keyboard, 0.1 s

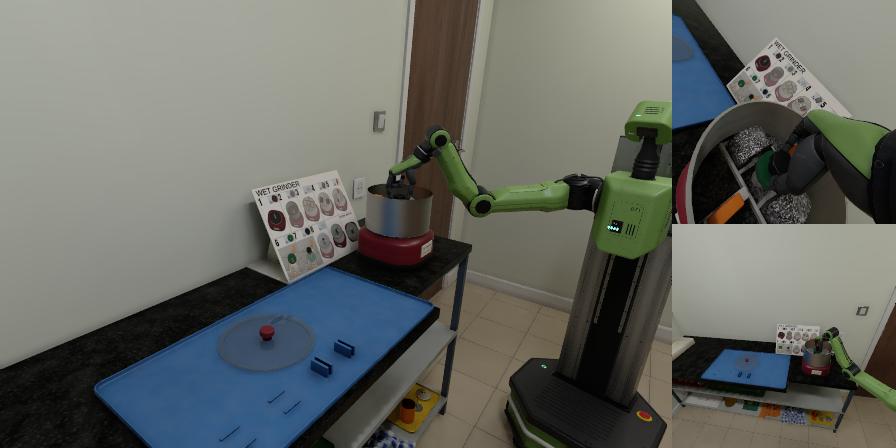R 221 344 1308, 0 100 0, -99 0 17, 25, tips 15 19 125, 15 75 126, 6 44 70, -10 41 62. Base. Camera 569, 1 33 95, 100 -3 0

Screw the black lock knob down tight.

> x1 thumb -9 3 0 index 7 -3 0
